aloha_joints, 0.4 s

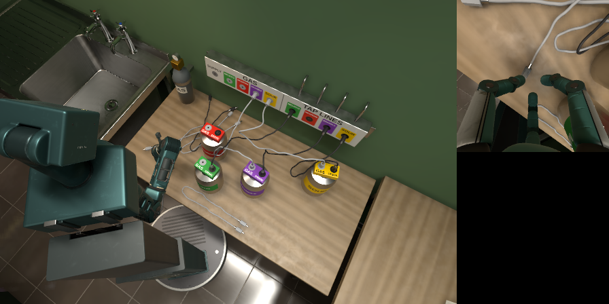R joints 30 -8 118 40 -107 93, 330 -73 83, 6 -7 -100, -37 -93 4, 32, tips 0 -24 152, 21 12 152, -21 12 153. Torso joints 728. Base. Camera -214 -284 1293, 40 -6 -91, -19 -98 -2
[0.531, -0.144, 2.061, 0.697, -1.871, 1.625, 0.21, 0.000, -0.024, 0.152, 0.021, 0.012, 0.152, -0.021, 0.012, 0.153, 0.728, 0.000, 0.000, 0.000]

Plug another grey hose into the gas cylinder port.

[0.447, -0.204, 2.074, 0.544, -1.931, 1.063, 0.16, 0.000, -0.020, 0.151, 0.017, 0.010, 0.151, -0.016, 0.009, 0.151, 0.728, 0.000, 0.000, 0.000]
